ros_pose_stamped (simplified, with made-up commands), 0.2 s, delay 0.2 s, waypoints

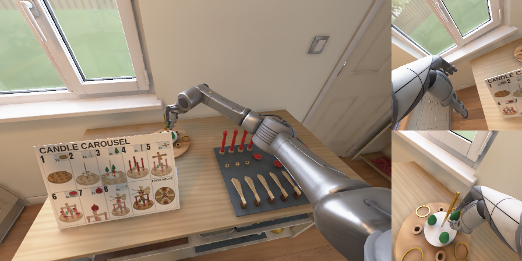R 759 25 892, -6 23 -97, 94 34 3, 11, tips 15 31 134, 16 68 136, 7 49 67, -11 47 60. L 455 482 1226, 0 -1 -100, -97 -26 0, 104, tips 9 10 133, 25 -112 135, 6 -113 135, -11 -113 131. Base. Camera 138 -11 1388, 74 -12 -66, -16 -99 0
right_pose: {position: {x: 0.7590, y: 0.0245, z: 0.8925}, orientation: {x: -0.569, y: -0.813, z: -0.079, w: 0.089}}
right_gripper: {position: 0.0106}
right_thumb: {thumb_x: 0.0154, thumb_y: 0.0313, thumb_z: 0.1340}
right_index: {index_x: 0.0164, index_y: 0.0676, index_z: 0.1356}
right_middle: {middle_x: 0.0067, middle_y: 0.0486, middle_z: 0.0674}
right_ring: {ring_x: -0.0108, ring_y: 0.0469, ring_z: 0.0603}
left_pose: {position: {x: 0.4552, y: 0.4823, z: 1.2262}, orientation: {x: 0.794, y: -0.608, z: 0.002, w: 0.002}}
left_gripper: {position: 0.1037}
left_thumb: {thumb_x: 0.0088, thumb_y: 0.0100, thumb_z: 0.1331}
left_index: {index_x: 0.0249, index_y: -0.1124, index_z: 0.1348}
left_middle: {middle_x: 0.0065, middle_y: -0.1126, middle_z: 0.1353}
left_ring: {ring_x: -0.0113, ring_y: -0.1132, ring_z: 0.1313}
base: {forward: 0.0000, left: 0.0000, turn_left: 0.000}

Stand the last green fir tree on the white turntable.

right_pose: {position: {x: 0.7673, y: 0.0329, z: 0.8781}, orientation: {x: -0.571, y: -0.812, z: -0.084, w: 0.085}}
right_gripper: {position: 0.0000}
right_thumb: {thumb_x: 0.0162, thumb_y: 0.0429, thumb_z: 0.1309}
right_index: {index_x: 0.0179, index_y: 0.0563, index_z: 0.1324}
right_middle: {middle_x: 0.0066, middle_y: 0.0481, middle_z: 0.0679}
right_ring: {ring_x: -0.0108, ring_y: 0.0462, ring_z: 0.0604}
left_pose: {position: {x: 0.4551, y: 0.4819, z: 1.2264}, orientation: {x: 0.789, y: -0.614, z: 0.002, w: 0.002}}
base: {forward: 0.0001, left: 0.0001, turn_left: 0.000}
